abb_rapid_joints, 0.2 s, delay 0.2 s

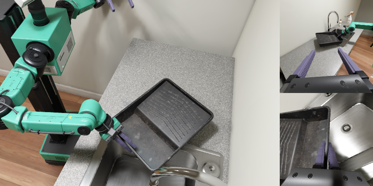R joints 60 97 -60 99 -99 51 58, 498 -439 972, 62 -14 -77, -64 -66 -40, 10. L joints 63 63 -16 111 -67 76 -9, 399 99 1251, 45 -79 -41, -86 -51 4, 80. Torso joints 725. Camera 560 -836 1782, -5 64 -77, 100 9 1
T_ROB_R: MoveAbsJ [60.3,97.4,-60.5,99.2,-98.8,51.2,58.2], vmax, fine, tool0;
T_ROB_R: g_MoveTo 9.6;
T_ROB_L: MoveAbsJ [62.6,62.8,-16.0,111.4,-67.5,75.6,-8.8], vmax, fine, tool0;
T_ROB_L: g_MoveTo 80.0;
Set_torso [725.1];

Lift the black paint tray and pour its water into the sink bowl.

T_ROB_R: MoveAbsJ [63.1,101.1,-64.9,98.6,-96.5,49.3,57.2], vmax, fine, tool0;
T_ROB_R: g_MoveTo 5.1;
T_ROB_L: MoveAbsJ [62.8,62.7,-16.1,111.3,-67.5,75.8,-8.7], vmax, fine, tool0;
Set_torso [724.2];
